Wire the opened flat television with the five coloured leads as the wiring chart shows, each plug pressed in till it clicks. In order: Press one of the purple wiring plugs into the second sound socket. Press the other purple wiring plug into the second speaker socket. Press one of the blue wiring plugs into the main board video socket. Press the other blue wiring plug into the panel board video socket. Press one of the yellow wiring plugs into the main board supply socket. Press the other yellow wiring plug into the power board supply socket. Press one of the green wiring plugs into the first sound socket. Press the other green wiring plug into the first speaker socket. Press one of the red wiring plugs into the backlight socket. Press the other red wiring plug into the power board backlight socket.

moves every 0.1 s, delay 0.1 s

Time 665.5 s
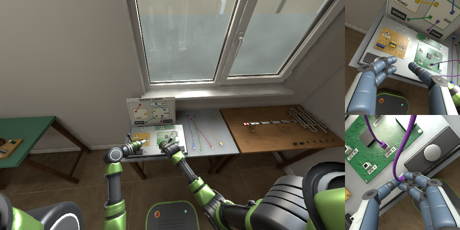C548 R490710353509595530585508449000t500488645i512510645m488497642e549656256 L444675348500579562593477529024t500521645i512480647m488480647e447655227

Rt500493500i500509501m500514502
R501499499t500490500i500509501m500517503
R501499499t500490500i500505501m500516503
Rt500496500m500511502
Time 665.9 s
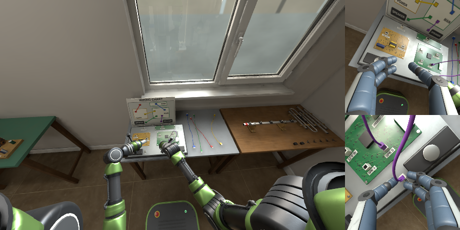C548 R490710352509595529584508447020t500479645i512518646m488513645e549656256 L444675348500579562593477529024t500521645i512480647m488480647e447655226

Rt500500501i500502501
Ri500503501
Rm500502501
R501498498t500501500
R502490494i500504501
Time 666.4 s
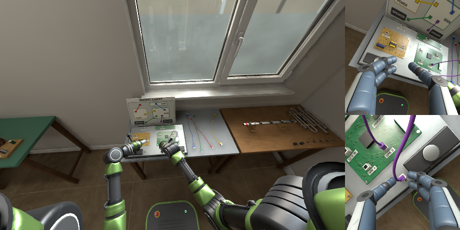C548 R490710352509595529584508447023t500478646i512519646m488520646e549656256 L444675348500579562593477529024t500521645i512480647m488480647e447655226

R505479487
R508467475i500501501
R512459465500499500500i500499500
R517453461503497501500
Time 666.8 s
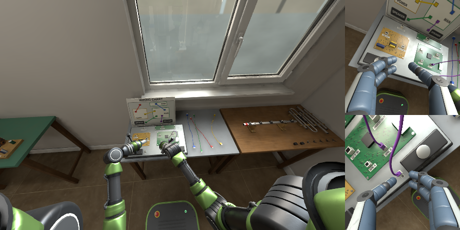C548 R492702346509595529585508447025t500479646i512521647m488520647e552656251 L444675347500579562593477529024t500521645i512480647m488480647e447655226

R521450464507493502500
R522453471511489502500
R520458480513485502500
R516464488515483501500
